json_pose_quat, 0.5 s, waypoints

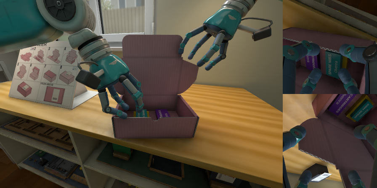R 512 -168 205, 14 46 -88, 9 88 47, 86, tips 0 -50 123, 49 0 123, 0 49 123, -50 0 123. L 396 25 101, 0 -45 -89, -72 62 -31, 39, tips 0 27 123, 27 0 123, 0 -26 123, -27 0 123. Base. Head 0 24. Camera 171 0 237, 91 0 -41, 0 -100 0
{"right": {"position": [0.512, -0.168, 0.205], "rotation": [0.058, 0.062, 0.967, 0.240], "gripper": 0.086, "thumb": [0.000, -0.050, 0.123], "index": [0.049, 0.000, 0.123], "middle": [0.000, 0.049, 0.123], "ring": [-0.050, 0.000, 0.123]}, "left": {"position": [0.396, 0.025, 0.101], "rotation": [0.092, 0.379, -0.895, 0.215], "gripper": 0.039, "thumb": [0.000, 0.027, 0.123], "index": [0.027, 0.000, 0.123], "middle": [0.000, -0.026, 0.123], "ring": [-0.027, 0.000, 0.123]}, "base": [0.000, 0.000, 0.000], "head": [-0.001, 0.418]}

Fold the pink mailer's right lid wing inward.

{"right": {"position": [0.511, -0.168, 0.199], "rotation": [0.060, 0.068, 0.967, 0.239], "index": [0.050, 0.000, 0.123], "middle": [0.000, 0.050, 0.123]}, "left": {"position": [0.393, 0.019, 0.087], "gripper": 0.031, "thumb": [0.000, 0.022, 0.123], "index": [0.023, 0.000, 0.123], "middle": [0.000, -0.023, 0.123], "ring": [-0.022, 0.000, 0.123]}}
